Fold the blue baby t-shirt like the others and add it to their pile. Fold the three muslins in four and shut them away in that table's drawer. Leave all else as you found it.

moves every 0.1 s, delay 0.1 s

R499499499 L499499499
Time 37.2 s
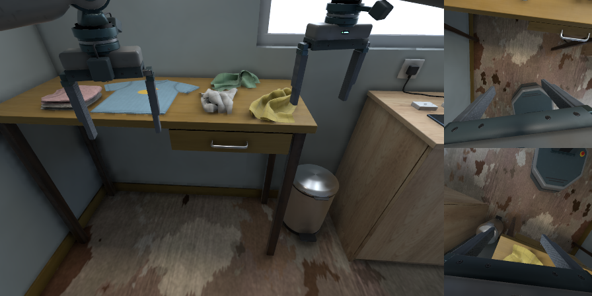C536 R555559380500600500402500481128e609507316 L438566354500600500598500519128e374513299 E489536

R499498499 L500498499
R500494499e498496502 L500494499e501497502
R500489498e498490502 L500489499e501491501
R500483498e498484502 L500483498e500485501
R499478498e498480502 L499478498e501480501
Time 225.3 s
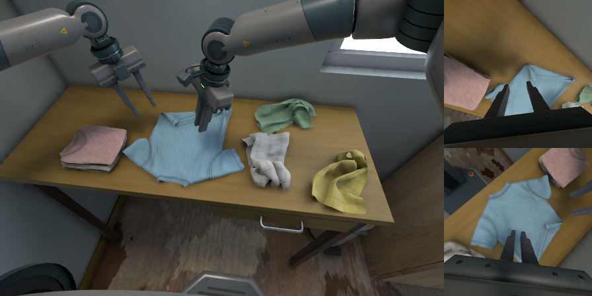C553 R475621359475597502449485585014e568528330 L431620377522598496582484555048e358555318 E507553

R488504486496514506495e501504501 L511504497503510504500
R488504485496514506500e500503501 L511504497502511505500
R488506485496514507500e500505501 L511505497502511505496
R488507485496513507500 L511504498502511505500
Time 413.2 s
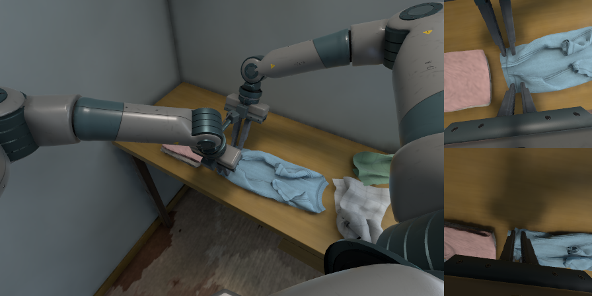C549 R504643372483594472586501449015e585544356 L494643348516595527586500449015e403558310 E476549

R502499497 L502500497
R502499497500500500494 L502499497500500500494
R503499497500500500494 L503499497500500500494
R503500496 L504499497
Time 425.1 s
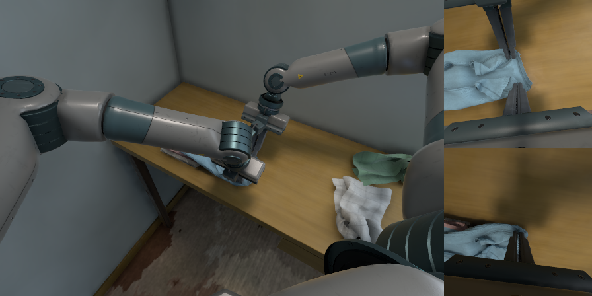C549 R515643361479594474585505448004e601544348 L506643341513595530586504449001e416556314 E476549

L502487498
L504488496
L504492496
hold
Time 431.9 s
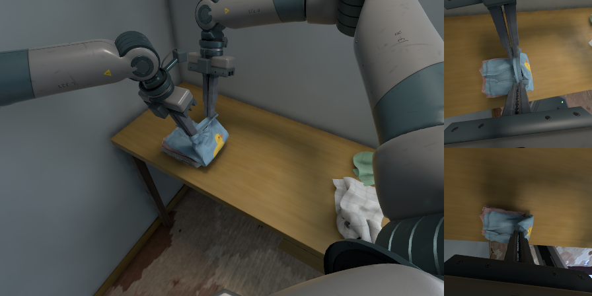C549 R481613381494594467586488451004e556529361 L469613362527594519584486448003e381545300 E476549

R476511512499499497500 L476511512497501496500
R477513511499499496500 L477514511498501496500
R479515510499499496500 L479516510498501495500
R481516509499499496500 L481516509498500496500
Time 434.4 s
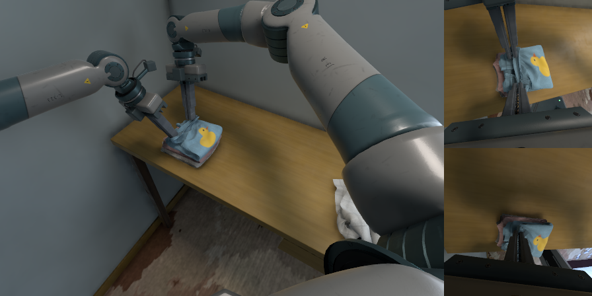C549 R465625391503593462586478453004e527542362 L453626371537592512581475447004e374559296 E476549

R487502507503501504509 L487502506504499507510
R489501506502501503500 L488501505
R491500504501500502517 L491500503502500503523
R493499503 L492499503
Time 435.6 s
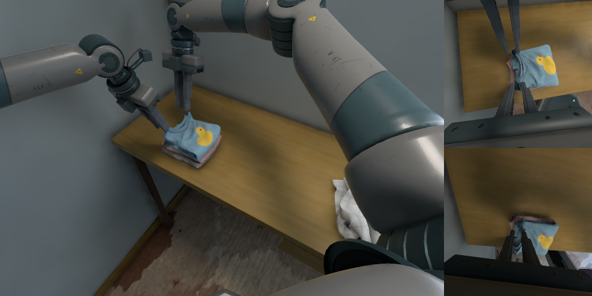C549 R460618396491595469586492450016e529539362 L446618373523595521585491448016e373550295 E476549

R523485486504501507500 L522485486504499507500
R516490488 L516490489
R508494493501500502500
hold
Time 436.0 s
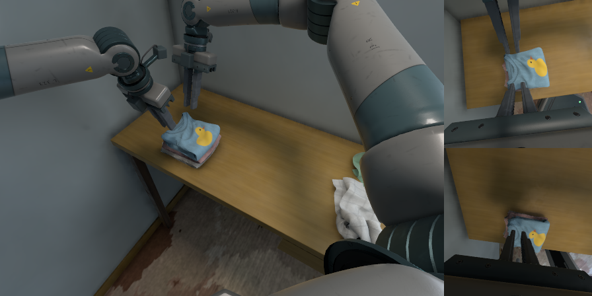C549 R466613392484595474586500449016e545533362 L452613369516595526586500448017e376543297 E476549

R499499498 L499500499500500500500
hold
hold
hold
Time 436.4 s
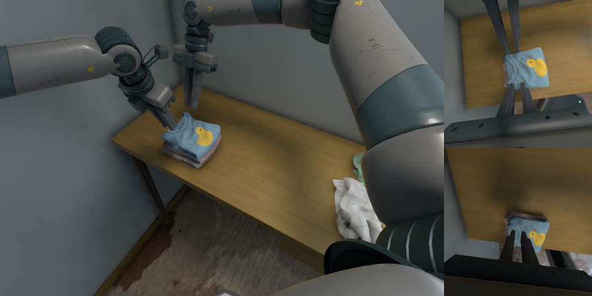C549 R466613392484595474586500449016e547533362 L453613369516595526586500448017e377542297 E476549

hold
hold
hold
R502502498 L501502498500500500497
R504506496500500499495 L503505497500500499500
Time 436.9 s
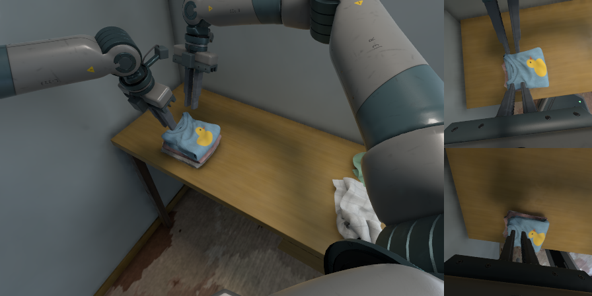C549 R466613392484595473586500449016e547533362 L453613369516595526586500448017e377542297 E476549

R506510495499500499500 L505509497499500499496
R506513495499500498493 L505512497499500498496
R505515496498500498500 L505514498499500498500
R503515497498499497500 L504515498499501497500
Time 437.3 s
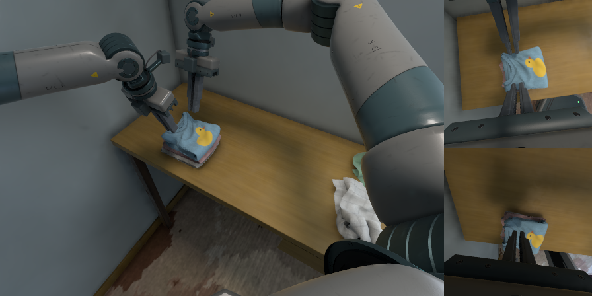C549 R468617391485595473586499449008e548534362 L454617368517595525586498448009e377544298 E476549

R502514498498499497500 L503514498498501497500
R500512499499499497500 L501513499498501497500
R498511500499500497500 L499512500
R495509502499500498503 L498512500499500498503
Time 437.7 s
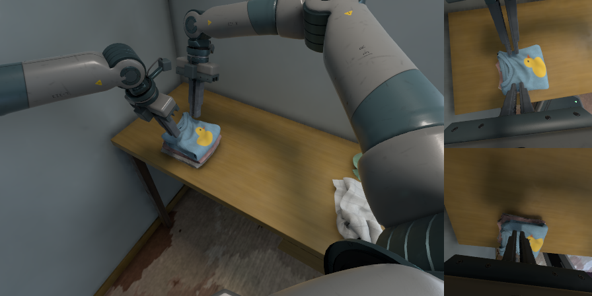C549 R469622390489595470586494450008e545537363 L455622368520595522585494448009e377549298 E476549

R491508505499500498503 L494511502499500498503
R487507507500500498496 L490509504499500498503
R485507508500500498500 L487509506499500498495
R484507508 L486509506
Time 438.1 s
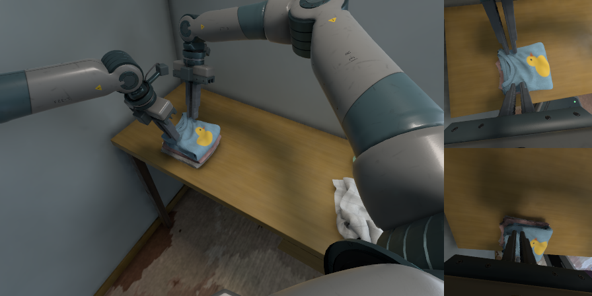C549 R466626393491595469586492450003e539540363 L453626370523595521585492448012e376552298 E476549

R485507508500500499500 L487509506500500498500
R487508506 L488508506500500499500
R489509505 L489508505
R491509504 L490508504
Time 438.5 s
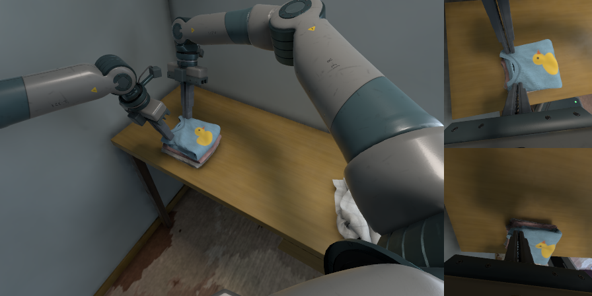C549 R461628396492595468586490450003e530544363 L449629372524595520585490448004e375555296 E476549

R493509503 L492507504
R495506503500500500505 L494504503500500500504
R497497502 L496496501
R499487500501500501503 L498488499501500501505
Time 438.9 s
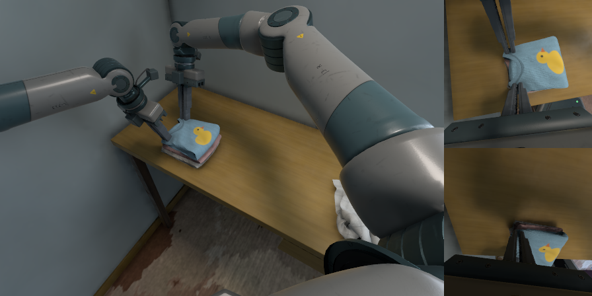C549 R458631397492594468586490450007e526547362 L446632374524595520584489448005e374557296 E476549

R501478499502500502500 L499479498502500502500
R503474498502500503507 L502474496502500503507
R506476495502500503500 L505475495502499503500
R511480492502501503508 L509480493502499503508
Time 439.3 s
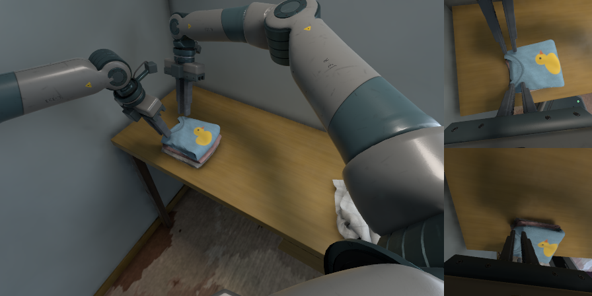C549 R459625397490595470586493450016e528544362 L446625373522595522585492447017e374554296 E476549

R518484487502501503500e532483501 L517484490502499503500e507484506
R524487483501501503508 L524487486502500503508
R529489479501501503500 L529489483502500504500
R530491476501501503500 L531492482
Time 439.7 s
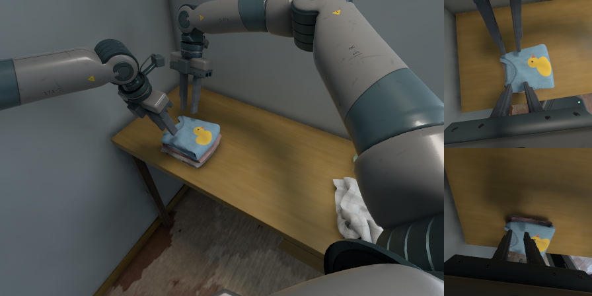C549 R465619393487595472586497449032e540537363 L452619370519595525585497448033e376547297 E476549

R529495476501500503500 L530495483501499502500
R526500477501500502503 L529500484501500501503
R523504478 L527504486500500501500
R521508479 L525508488
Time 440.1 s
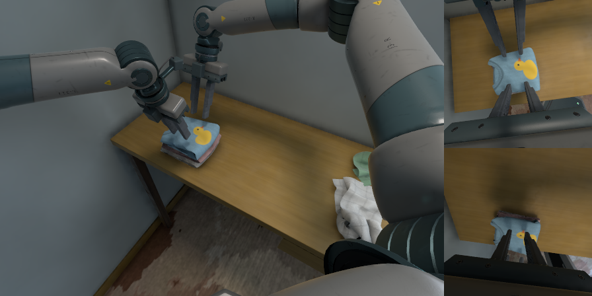C549 R474618386483595474586501448035e555533362 L462618365516595526586500449036e380544300 E476549

R517509481 L521509491
R513509485 L516510493
R508510490 L510510495
R504512495 L504512497
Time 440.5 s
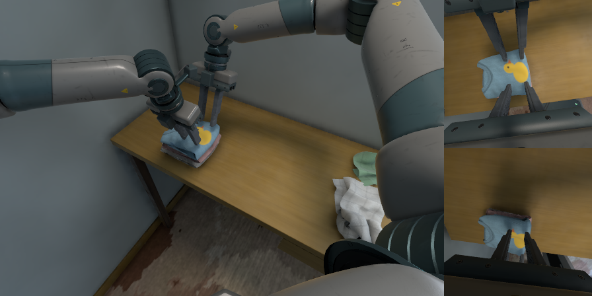C549 R480621380483595474586501448035e564533360 L469622362515595525586500449036e385545303 E476549

R501515497 L501514498
R499517498 L500517498
R499517499 L500518499
R500517499 L500518499
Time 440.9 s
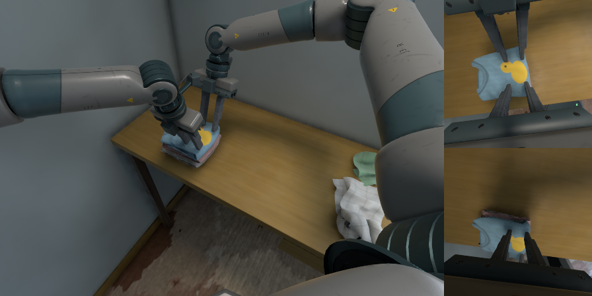C549 R480627380483595474586501448035e564535361 L470627362515596525586500448036e386548303 E476549

R500516499 L500517498
R499514499 L499514498
R499509499 L499509498
hold
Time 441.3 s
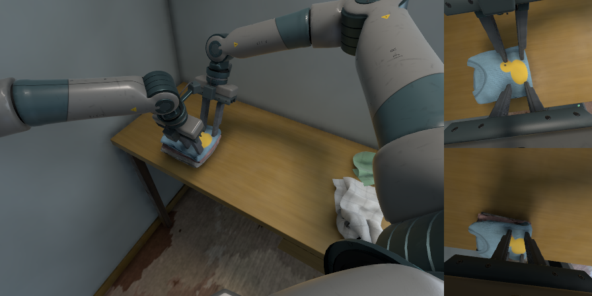C549 R480632380483595474586501448035e563539362 L470632362515595526586500448036e387552304 E476549

L499506499
hold
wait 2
R500497500 L498498497
R501488501 L497489496
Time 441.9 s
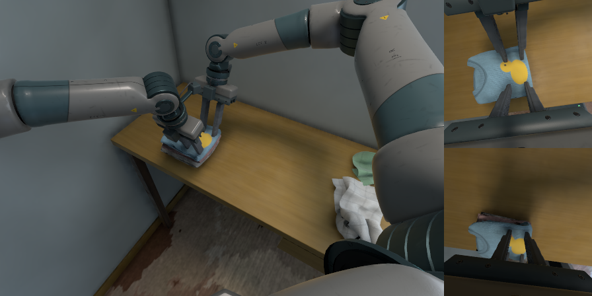C549 R480632381483595474586501448035e563539362 L470632363515595526586500448036e386552305 E476549

R503478504 L496479494
R504470505500500500500e501486498 L496470492
R504465505e501483497 L495465490
R503465506 L494466490
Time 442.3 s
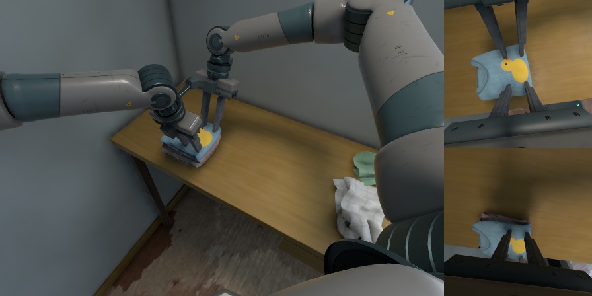C549 R481626381483595474586501448035e565536360 L469627361515595526586500449036e385548302 E476549

R503469507 L493469493
R502474508 L493474494
R501483505 L495483496
R500491502 L497491497
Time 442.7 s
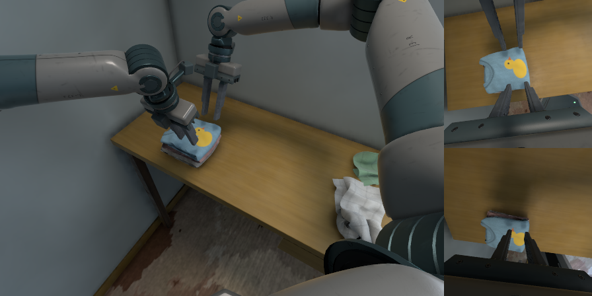C549 R482616384483595474586501448035e565531360 L467616359515595526586500448036e382542301 E476549

hold
hold
hold
R510496497502497500500 L499500504499500501504
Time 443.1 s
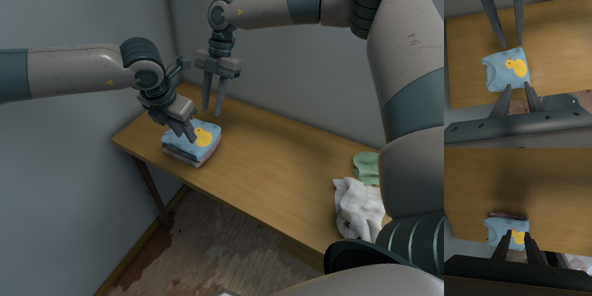C549 R483614385483595474586501448035e565530360 L466614358515595525586500448036e382541300 E476549

R522494495503494500500 L499501510497500502510
R537491492505490500500 L499503516495500503500
R546490490506488501500 L500504519494500503505
R551490487507486500500 L499506521494500504500
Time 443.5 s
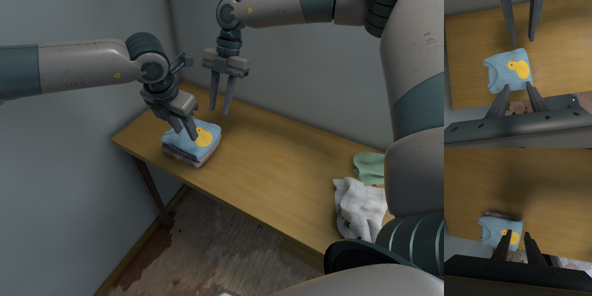C549 R491612384485596476589503455035e571529358 L466615362513597522586500448051e385541302 E476549

R552491485507485500500 L498508521494500504506
R552492483506483500500e544497481 L498510519493500504500
R552493482506482500500 L499511518493500504500
R552494481506482500500 L500512516493500505500
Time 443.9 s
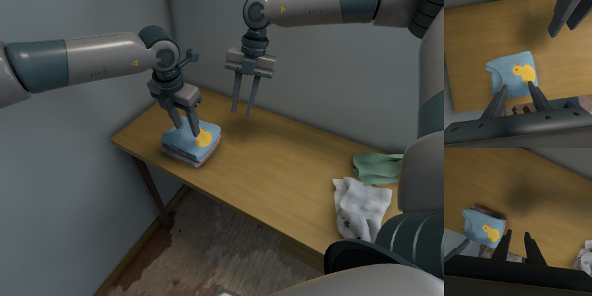C549 R509610379488598482596507473035e588528351 L466618370509599513586499448057e393543306 E476549

R551495480506483499500 L500513515494500505500
R545496482505485499500 L500513512495500504500
R537497483504487499500 L500512509496500503500
R531498485504487499500 L500511505
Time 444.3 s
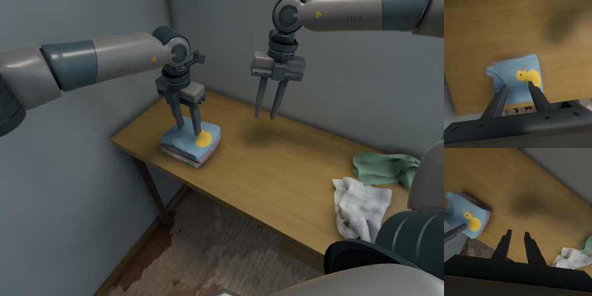C549 R525608373491599487599508493035e604529343 L466623375504600505586499448057e402546310 E476549

R529499485504486499500 L499510502
R531499484504483499500 L499510499
R534499482504481500500 L499511498
R537499481504480499500 L500512498
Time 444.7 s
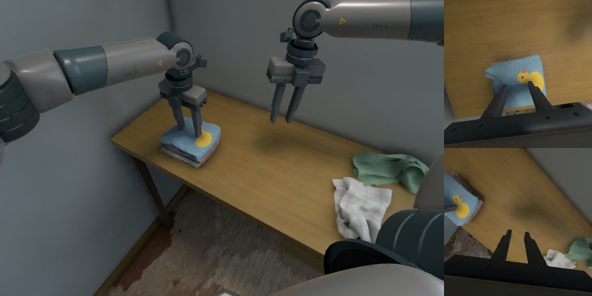C549 R536608368494599491599507511035e614533336 L466627376503600504586500448057e406548311 E476549

R537499480504480499500 L500513499
R534499482504481499500 L500512499
R531499484503482499500 L499511499
R528499484503483499500
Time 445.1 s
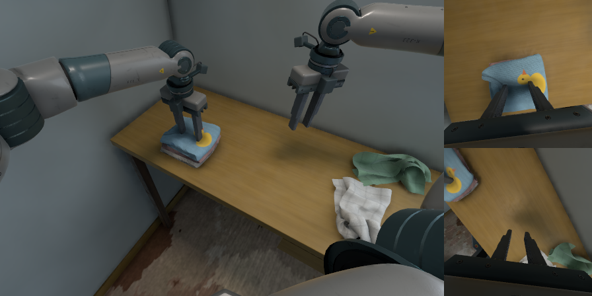C549 R548608362496600495594506534035e624538326 L466631376503600504586500448057e406551312 E476549

R528499484503483499500
R529499482503481499500 L499501498
R531499481503479498500
R531499482503480498500
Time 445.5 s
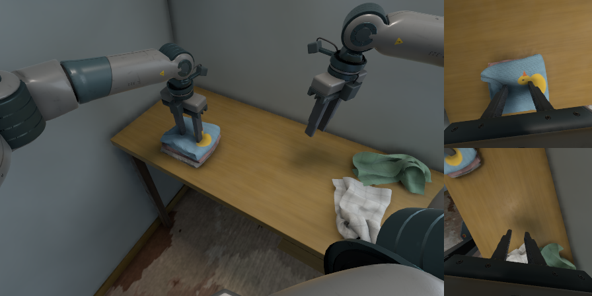C549 R558608357497600498584503554035e632544317 L466633376503600504586500448057e406552312 E476549

R527500483502482498500
R518500488501488499500
hold
R502499497
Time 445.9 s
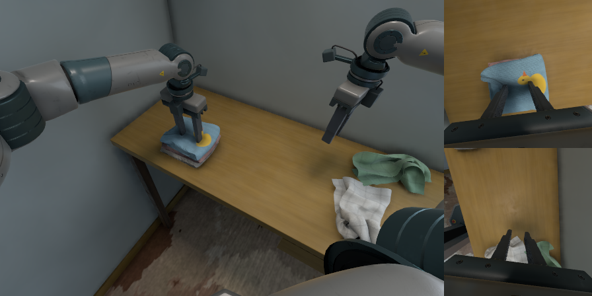C549 R567609353499600500573501569035e638551308 L465633376503600504586500448057e406552312 E476549

hold
hold
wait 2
L500489499500498500500
L500477498500497500497
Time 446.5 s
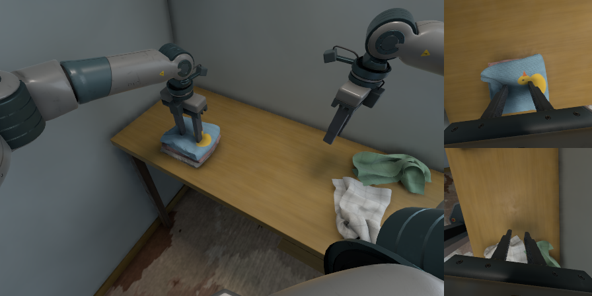C549 R567609352499600500572501569035e639551307 L466633376503600504586500448057e406552312 E476549

L502467498500494500500
L505463496499491500494
L511466493499486501500
L518470490498481501500
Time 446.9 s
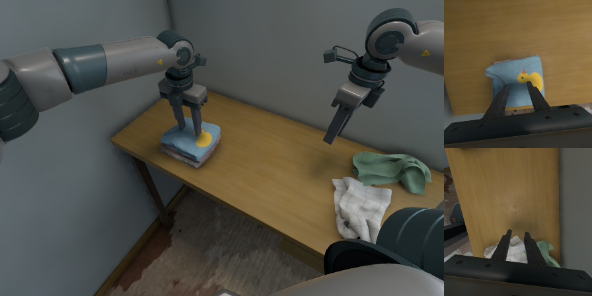C549 R567609352499600500572501569035e639551307 L466624376502600504589500454051e406547311 E476549

L526476486498478501500
L533479483498477501496e526483504
L538482480498478500500
L540485478498478500497
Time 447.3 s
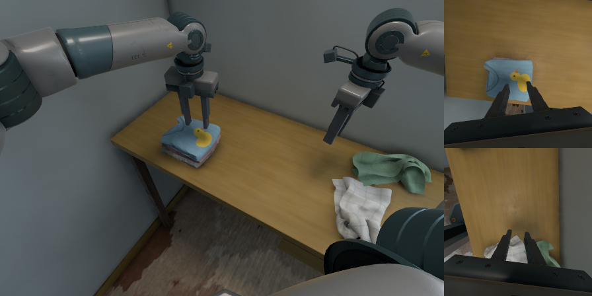C549 R567609352499600500572501569035e639551307 L474615372500600502597500476047e412541312 E476549

L540489478498477500500
L539492479498477501500
L537494480499477500500
L535496480499477500495
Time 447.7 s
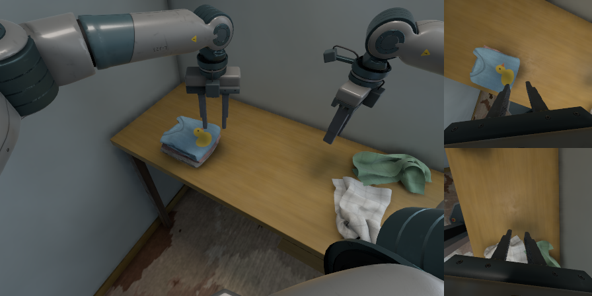C549 R567608352499600500572501569035e639551307 L488611365500600500600500503044e421536313 E476549

L534496480500477500500
L533497480500477500500
L534497479500477500500
L534498479500477500496
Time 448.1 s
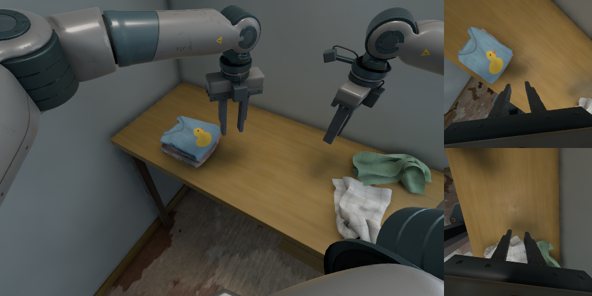C549 R567608352499600500572501569035e639551307 L500610359499600499595501530039e429534314 E476549

L532498481500479500500
L529498482500481499500
L524498485500484499500
L518498488500488499500
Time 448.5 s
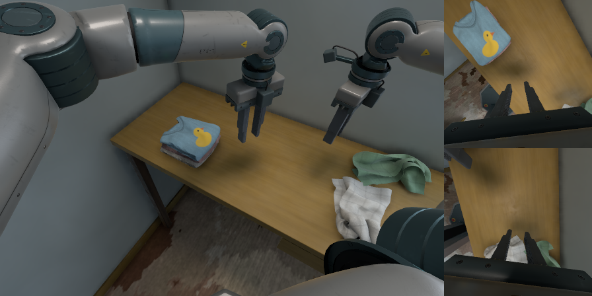C549 R567608352499600500572501569035e638551307 L511609353499600499584501554035e436533314 E476549

L511499492500492500500
hold
hold
hold
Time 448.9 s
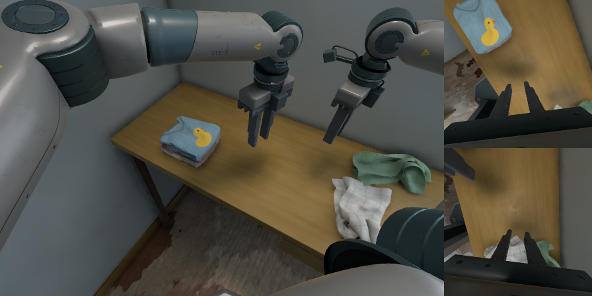C549 R567608352499600500572501569035e638551307 L516609350499600499578501563035e440532313 E476549

hold
hold
hold
L499499498
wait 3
R499498499 L498499499
B500500499
R497499500500499500500 L497499499 B500500498
R496499501 L496499499 B500500497
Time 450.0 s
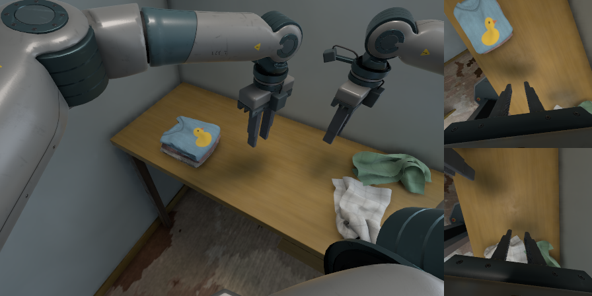C549 R567608352499600500572501569035e638551307 L516609350499600499577501563035e440532313 E476549

R494499502 L494499500501499500500 B499500496
R493499502500499500500 L493499500 B499500495
R492499502501498500500 L492499500500498500500 B499500494
R491499503 L491499500 B499500493
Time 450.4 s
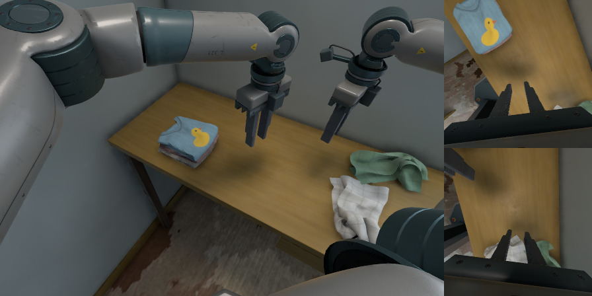C549 R565608353499600500571501570035e637550309 L514609350499600499577501564035e438532313 E476549

R489498505500498500500 L490499501500498500500 B499499492
R488498505500498500500 L488499501500498500500 B499499491
R487499506500497500500 L487499501500497500500 B499500491
R485499506 L486499501500497500500 B499500490
